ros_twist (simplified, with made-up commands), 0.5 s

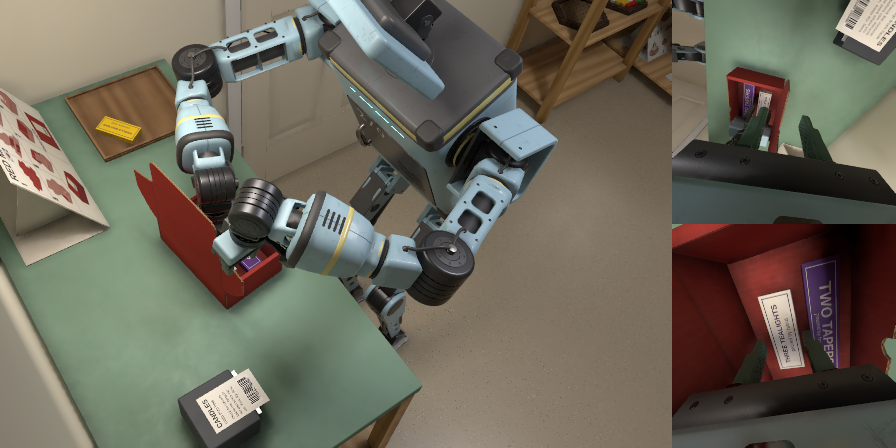R 530 -68 868, 9 1 -100, -99 -7 -9, 51. L 571 103 1080, 1 -20 -98, 100 10 -1, 44. Base. Camera 934 648 2128, -43 -39 -81, -77 63 11

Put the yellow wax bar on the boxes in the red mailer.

right_twist: {linear: {x: -0.016, y: -0.155, z: 0.141}, angular: {x: -0.01, y: 0.05, z: 0.17}}
right_gripper: {position: 0.068}
left_twist: {linear: {x: 0.000, y: 0.000, z: 0.000}, angular: {x: 0.00, y: 0.00, z: 0.00}}
left_gripper: {position: 0.044}
cmd_vel: {linear: {x: 0.000, y: 0.000}, angular: {z: 0.000}}
